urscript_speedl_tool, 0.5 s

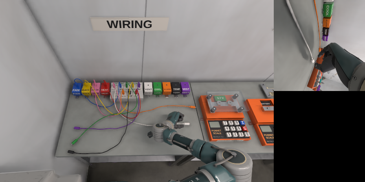R 267 867 345, 80 60 -2, 1 1 100, 13, tips 15 27 124, 15 67 125, 6 43 74, -10 40 66, -21 39 60. Base. Camera 910, 1 84 54, 100 -1 0

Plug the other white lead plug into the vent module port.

speedl(in_tool([0.002, 0.013, 0.078, -0.01, 0.00, 0.01]), a=5)
rq_move(221)
set_thumb([0.000, 0.000, 0.000])
set_index([0.000, 0.000, 0.000])
set_middle([0.000, 0.000, 0.000])
set_ring([0.000, 0.000, 0.000])
set_little([0.000, 0.000, 0.000])
set_base([0.000, 0.000, 0.000])
